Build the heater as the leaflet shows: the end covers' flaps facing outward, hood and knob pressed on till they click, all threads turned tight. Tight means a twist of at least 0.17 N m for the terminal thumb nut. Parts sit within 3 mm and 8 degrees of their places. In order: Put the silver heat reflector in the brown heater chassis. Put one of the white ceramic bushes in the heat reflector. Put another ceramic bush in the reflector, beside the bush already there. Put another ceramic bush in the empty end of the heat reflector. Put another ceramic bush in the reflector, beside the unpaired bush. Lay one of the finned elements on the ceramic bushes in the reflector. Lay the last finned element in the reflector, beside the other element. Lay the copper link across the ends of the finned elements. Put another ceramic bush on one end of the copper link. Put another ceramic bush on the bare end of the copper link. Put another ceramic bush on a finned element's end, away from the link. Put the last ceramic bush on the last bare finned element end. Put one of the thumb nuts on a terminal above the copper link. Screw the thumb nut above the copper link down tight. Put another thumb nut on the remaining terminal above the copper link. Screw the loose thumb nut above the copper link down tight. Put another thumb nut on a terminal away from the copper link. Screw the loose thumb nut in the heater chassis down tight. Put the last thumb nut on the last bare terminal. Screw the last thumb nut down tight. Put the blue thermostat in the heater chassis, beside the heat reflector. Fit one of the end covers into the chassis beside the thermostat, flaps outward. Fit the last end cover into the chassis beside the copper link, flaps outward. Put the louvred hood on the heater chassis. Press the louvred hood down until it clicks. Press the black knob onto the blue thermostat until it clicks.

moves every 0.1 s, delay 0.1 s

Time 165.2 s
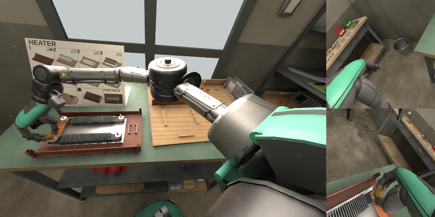C544 R408598301500600500423500436015t514532624i523563624m505561624r490540560l479540554e508540313 L370573226501600499592499460096t515512623i521394624m504394625r487393622l472396602e410529132 E465537

R500500499500516500500
R499500499500516500500i498485495r500501498l500501498
R499500499500515501500
R500500499500510501500
Rt510532486r499502499l500501499
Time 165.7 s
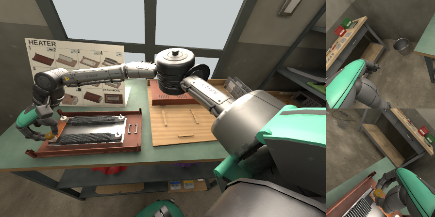C544 R408598301500600500409500459014t511532623i524561624m506562624r490541556l478541552e512536316 L370573226501600499592499460096t515512623i521394624m504394625r487393622l472396602e410529132 E465537

R499500500
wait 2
Rt508525490i498489496m500489495
R499499499t503509498i499496499m500496499
R499498499t500499500i500501500m500501500
Rt500499500
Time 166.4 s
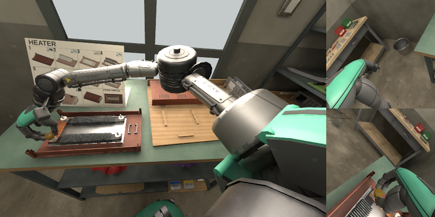C544 R408598301500600500407500463015t511531624i524562625m506562624r490543555l478542551e513535316 L370573226501600499592499460096t515512623i521394624m504394625r487393622l472396602e410529132 E465537

R500498500t500499500i500502500m500502500
Rt501499500i500503500m500502500
Rt501495499i500506500m500506500r500499501l500499501
Rt503494500r500499502l501497503
Rt503495500r500498506l500499503
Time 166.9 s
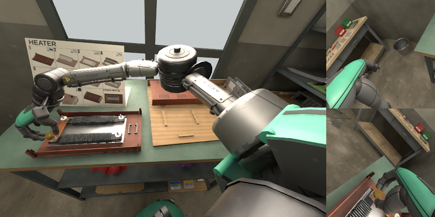C544 R408598301500600500407500463023t511527624i524565625m506566624r490543556l478542551e513534316 L370573226501600499592499460096t515512623i521394624m504394625r487393622l472396602e410529132 E465537

Rt503498501i500502501m500501501r500499504l501499505
Rr500499507l501499504
R501500500m500500501l501499502
Rt500501500r500499505l500500502
Rt500501500r500500502l500500502
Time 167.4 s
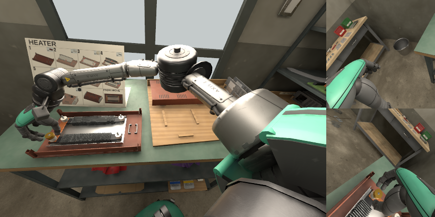C544 R408598301500600500407500463032t515523624i524570626m506569625r490541564l479539557e513534316 L370573226501600499592499460096t515512623i521394624m504394625r487393622l472396602e410529132 E465537

hold
hold
R500500501501482499500l501500501
R500500501500465499500t500503500i500497500m500497500
R499501500499471500500t500508500i500491500m500492500
